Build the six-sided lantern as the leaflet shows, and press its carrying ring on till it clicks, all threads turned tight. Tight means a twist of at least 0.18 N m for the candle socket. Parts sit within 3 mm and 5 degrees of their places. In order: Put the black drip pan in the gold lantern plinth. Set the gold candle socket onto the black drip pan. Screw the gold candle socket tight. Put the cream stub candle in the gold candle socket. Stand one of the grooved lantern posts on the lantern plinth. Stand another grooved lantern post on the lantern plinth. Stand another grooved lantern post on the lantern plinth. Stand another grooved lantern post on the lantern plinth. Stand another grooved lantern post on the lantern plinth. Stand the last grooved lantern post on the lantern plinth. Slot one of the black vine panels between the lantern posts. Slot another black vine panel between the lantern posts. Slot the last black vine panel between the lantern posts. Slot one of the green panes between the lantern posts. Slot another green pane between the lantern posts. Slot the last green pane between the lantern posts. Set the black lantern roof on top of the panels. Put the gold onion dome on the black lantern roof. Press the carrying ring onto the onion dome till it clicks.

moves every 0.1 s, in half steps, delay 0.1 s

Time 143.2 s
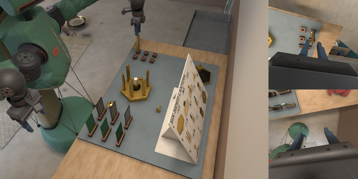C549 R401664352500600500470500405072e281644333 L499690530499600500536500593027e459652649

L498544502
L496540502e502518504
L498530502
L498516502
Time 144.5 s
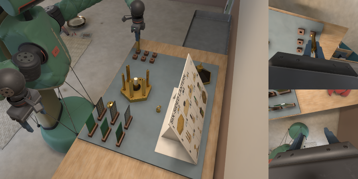C549 R401664352500600500470500405072e281644333 L499700530500600500536500593013e460656650

hold
L498478502
L498454502
L498424500
L498404498500496498500e501452486
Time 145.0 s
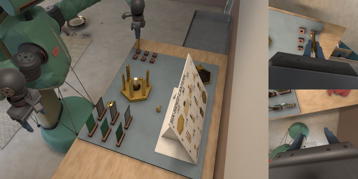C549 R401664352500600500470500405072e281644333 L499691530499600500536501593013e459653649

L499398488500482498500e505442474
L499402474500464500500e512442465
L498430456500444500500e520448451
L499458442500428500500e525454443
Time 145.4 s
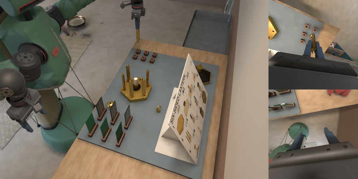C549 R401664352500600500470500405072e281644333 L499672524500600500510500599013e461640642

L501480438500420500500e527462441
L499488436500416500500e525462441
L499494436500418500500e523464441
L499494438500420498500e521466441
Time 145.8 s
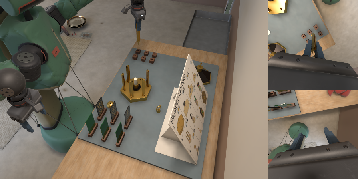C549 R401664352500600500470500404072e281644333 L499669510500600500452500588013e466632630

L499494436498416498500e519466439
L499494438498418500500e515464439
L499494438500418500500e515464435
L499494436500416500500e513462433
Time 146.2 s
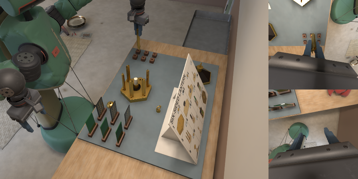C549 R401664352500600500470500405072e281644333 L500669496500600500410500544013e469623618

L497494436500416500500e512462430
L499494438500418498500e507462432
L499494436500418498500e506462428
L499494436498418500500e504464428
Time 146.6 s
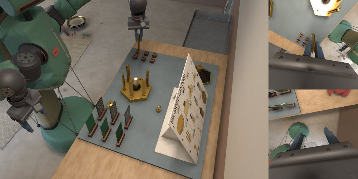C549 R401664352500600500470500405072e281644333 L500668481500600501401500483013e470614604

L499494436498416500500e502464426
L499494438500418498500e500464426
L499500438500418500500e498466422
L499510438498420500500e498472424
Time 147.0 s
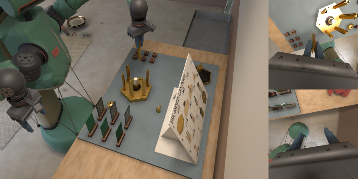C549 R401664352500600500470500405072e281644333 L500668469500600501424501435013e470608593

L499536446498430498500e505488432
L498560462500446498500e513506445
L499562480500468500500e514516463
L498544496e513520481
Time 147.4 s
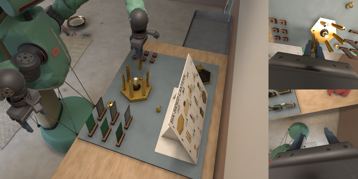C549 R401664352500600500470500405072e281644333 L501680458500600501463501407013e470605579

L498520502498498500500e509514488
hold
hold
hold
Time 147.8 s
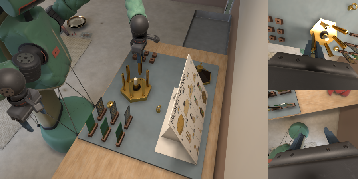C549 R401664352500600500470500405072e281644333 L501683458500600500464500407013e471606579

L498514500
L498532502
L498540502
L498536502
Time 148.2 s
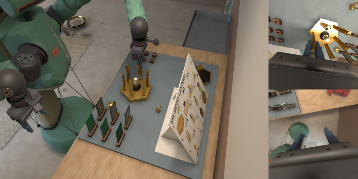C549 R401664352500600500470500405072e281644333 L501688457500600500464500407013e472607579

L498524502
L498512502
L496508502e505504486
L498506502
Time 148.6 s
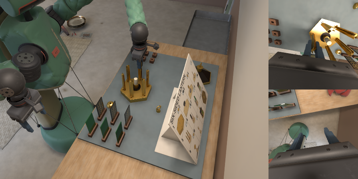C549 R401664352500600500470500405072e281644333 L501694457500600500464500407013e474610578

L498502502
hold
hold
hold
L498504502
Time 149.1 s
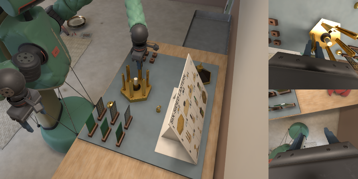C549 R401664352500600500470500405072e281644333 L501694457500600500464500407013e474610578

L498510502
L498514502
L498512502
L498506502
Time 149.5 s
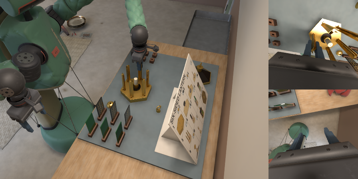C549 R401664352500600500470500405072e281644333 L501697457500600500464500407013e475612578

hold
hold
L498498502500500500517
hold
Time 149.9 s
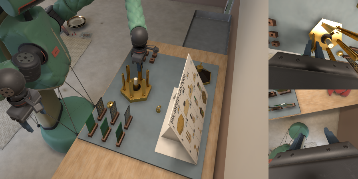C549 R401664352500600500470500405072e281644333 L501698457500600500464500407013e475612578

hold
hold
hold
hold
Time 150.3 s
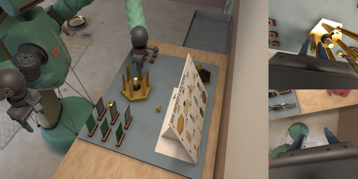C549 R401664352500600500470500405072e281644333 L501698457500600500464500407030e475612578

R513504513500512500497 L498476502
R533512526500526500491 L498452502e492484494
R554520537500538500500 L500426504e486474495
R568526545500548500494 L504408504500500500503e484470495
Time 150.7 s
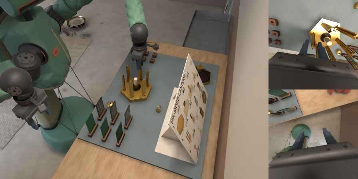C549 R408667356500600500454500411063e288640330 L501689457500600500464500407030e473608578

R574530550500554500500 L526406505e486476493
R574530550500554500494 L548420506500500500506e495490488
R576530550500556498500 L574446510e507510482
R574528550500554498495 L589478513500500500503e515522477
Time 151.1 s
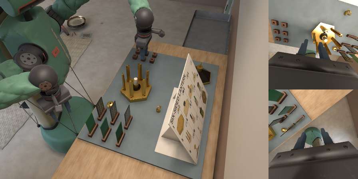C549 R424674367500600500423499436051e308636322 L511673458500600500464500407036e471605578

R574530550500554500500 L599494515e519532473
R572530550500554500494 L597500515500500498504e522536469
R566526545500550498500 L589504513e522536467
R560522543500546498500 L582502510e520532465
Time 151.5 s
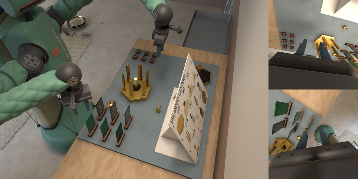C549 R440681377499600500404499471040e333642314 L532674461500600501464500407043e474611574

R548518536500538498494 L566500511500500498504e518530467
R533512524500526498500 L544500510e513524473
R521508519500518498500e583614484 L530498506e511524475
R517506515500516500500 L524498505e509520472
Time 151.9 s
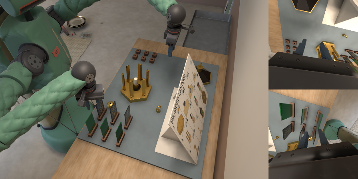C549 R449685383500600500400500493034e351660309 L544674463500600501464501407047e476614571

R519508513500516500500e596646499 L528500505e509520472
R521508513500516500500e580608506 L530500506e511522473
R519506517500516500494e568574509 L528498505498500500504e511522473
R525508523500520500500e564554511 L536498508e512524467
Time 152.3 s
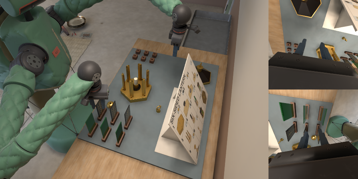C549 R454687385499600500400499505034e368683310 L551675463500600500464500407047e478617568

R535512528498526500500e565538513 L548498510e514532457
R543516530498530500500e565528513 L556502509e517538449
R543516528500530500500e559524513 L568504509500500500504e515542439
R539514528500530498500e553520515 L586502510e516550421
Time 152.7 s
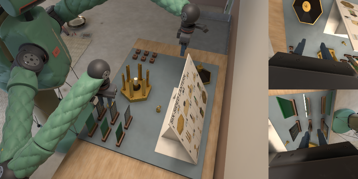C549 R463691391499600500403499526028e381689313 L563675465499600500464500407055e480621562

R527508521500522498500e539516512 L591506513500500498503e517560407
R511502511500510500497 L593514515e516572391
R500498504 L581530514e514582389
L560552511e511582404
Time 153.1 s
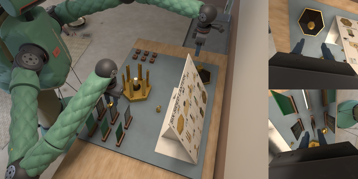C549 R466692393499600500407499536025e386690314 L583679467499600500464500407058e482633545

R498496502500500498500 L536564510
R498496504 L514554507
L502536504
hold
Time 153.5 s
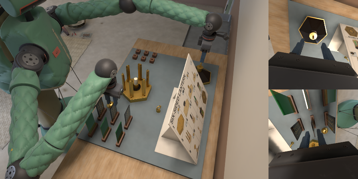C549 R467692394500600500407500536025e386690314 L589692468500600500464500407058e484641542

L496500502
hold
hold
L496498504
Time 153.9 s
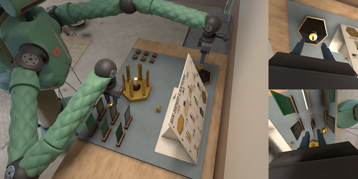C549 R466692394500600500407500536025e386690314 L589692468500600500464500407058e484641541

R498498502500500500495
R498510502e488494495
R498524502500500500493e480482493
R498534502e478488493
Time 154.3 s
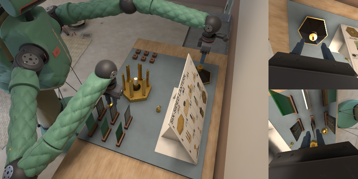C549 R466695394500600500407500536018e383688313 L589692468500600500464500407058e484641542

R498538502
R498536502
R500530502
R498516502
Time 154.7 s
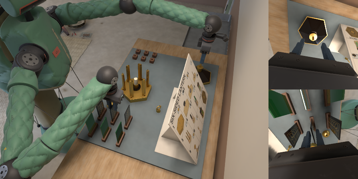C549 R466704394499600500407500536018e380687312 L589692468500600500464500407058e484641542

hold
hold
R498496502500500500482
hold
hold
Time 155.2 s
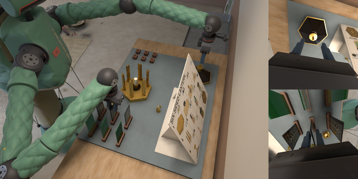C549 R466704394500600500407500536018e379687312 L589692468500600500464500407058e484641542

hold
hold
hold
R498476504
